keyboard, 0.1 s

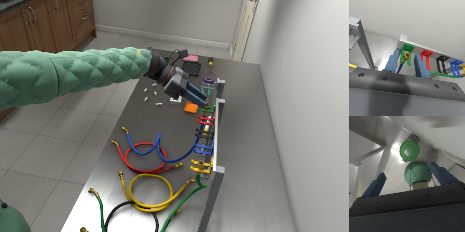R -543 605 118, 0 100 0, -85 0 -53, 110. L 128 462 656, 86 46 -20, -15 -12 -98, 38. Camera 818, 6 63 77, 100 -9 0

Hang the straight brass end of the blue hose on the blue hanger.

L> d4 f2
